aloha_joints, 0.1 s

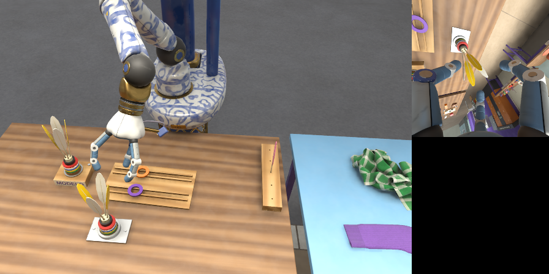R joints 45 34 65 96 -63 55 55, 635 -50 265, 47 -23 -85, 84 -17 51, 80, tips 0 -48 146, 41 24 146, -42 24 146. Torso joints 572. Base. Camera 1155 207 885, -72 -5 -69, -7 100 1
[0.784, 0.593, 1.133, 1.671, -1.102, 0.964, 0.955, 0.56, 0.000, -0.048, 0.146, 0.041, 0.024, 0.146, -0.042, 0.024, 0.146, 0.572, 0.000, 0.000, 0.000]

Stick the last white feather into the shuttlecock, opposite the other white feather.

[0.779, 0.578, 1.175, 1.704, -1.113, 1.050, 0.818, 0.56, 0.000, -0.048, 0.146, 0.041, 0.024, 0.146, -0.042, 0.024, 0.146, 0.571, 0.000, 0.000, 0.000]
